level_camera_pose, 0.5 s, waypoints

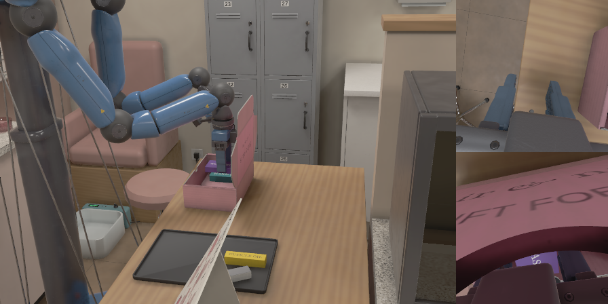R -34 642 1476, -1 100 -1, -25 -1 -97, 54. L -25 628 1697, 40 91 -10, -24 0 -97, 40. Base. Camera 730, -1 38 93, 100 3 0
R492660619499600499475499403054 L494657674540591490476500403040 B500500500

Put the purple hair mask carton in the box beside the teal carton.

R492677619500600500475500403062
